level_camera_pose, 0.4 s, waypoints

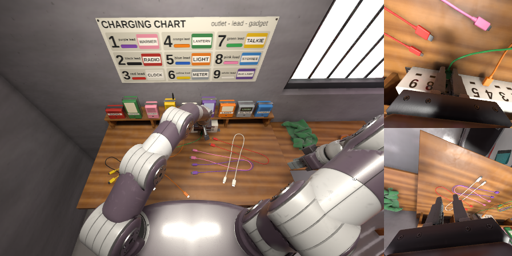R 416 596 280, -21 95 23, -87 -7 -49, 26. L 55 761 561, 0 97 22, -100 1 -1, 16. Base. Head 0 52. Camera 1623, 0 79 61, 100 0 0
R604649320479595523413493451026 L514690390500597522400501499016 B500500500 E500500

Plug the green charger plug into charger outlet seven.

L514690390501597522400501499026
